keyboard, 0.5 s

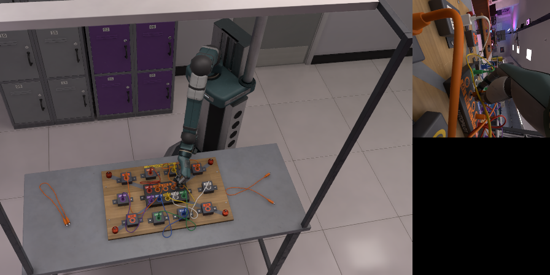R 29 1783 1170, -52 78 -36, 39 -16 -91, 0, tips 11 41 125, 20 59 128, 7 45 63. Base. Camera 1846, 8 77 63, 100 -10 0

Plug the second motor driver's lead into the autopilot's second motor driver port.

> a2 w1 thumb 0 -2 0 index 0 1 1
